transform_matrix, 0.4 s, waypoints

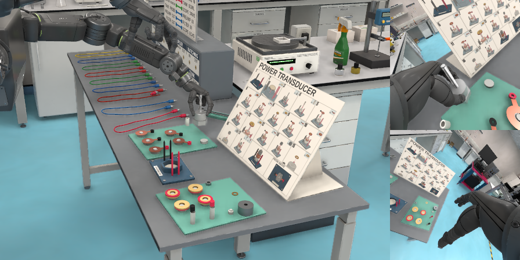R 464 -330 460, 0 0 -100, 100 0 0, 81, tips 13 -11 103, 20 89 104, 5 90 105, -8 34 56, -18 32 50. L 687 180 83, -2 -34 -94, -100 6 0, 34, tips 13 -16 104, 19 -62 105, 4 -63 105, -8 -34 50, -18 -33 45. Base. Camera 359 -1416 753, 17 89 -41, 98 -18 2
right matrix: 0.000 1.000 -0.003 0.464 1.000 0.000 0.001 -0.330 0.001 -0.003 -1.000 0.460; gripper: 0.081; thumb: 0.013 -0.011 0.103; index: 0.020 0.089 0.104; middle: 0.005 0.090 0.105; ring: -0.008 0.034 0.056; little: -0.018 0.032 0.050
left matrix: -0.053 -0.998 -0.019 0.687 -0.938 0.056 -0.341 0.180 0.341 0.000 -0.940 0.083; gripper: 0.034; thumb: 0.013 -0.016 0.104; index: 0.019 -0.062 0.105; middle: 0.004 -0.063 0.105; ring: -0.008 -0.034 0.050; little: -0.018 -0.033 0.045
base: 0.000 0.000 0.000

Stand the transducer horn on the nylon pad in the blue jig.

right matrix: 0.000 1.000 -0.002 0.463 1.000 0.000 0.001 -0.330 0.001 -0.002 -1.000 0.460; thumb: 0.013 -0.010 0.103
left matrix: -0.194 -0.978 -0.070 0.636 -0.920 0.206 -0.334 0.087 0.341 -0.001 -0.940 0.167; gripper: 0.020; thumb: 0.014 -0.024 0.104; index: 0.020 -0.057 0.104; middle: 0.005 -0.058 0.104; ring: -0.008 -0.035 0.048; little: -0.018 -0.034 0.043
